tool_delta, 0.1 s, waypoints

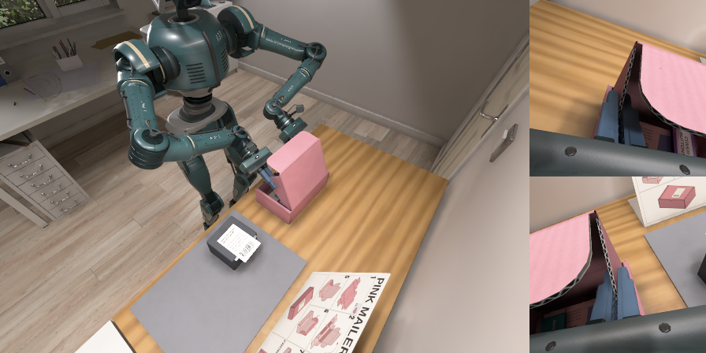R 24 650 521, 62 47 -63, -73 4 -68, 3. L 165 644 685, 70 47 -54, -59 -5 -81, 2. Base. Camera 1621, -1 76 65, 100 1 0

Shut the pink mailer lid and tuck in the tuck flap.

R482505497504517497501 L481494497496519503502 B500500500
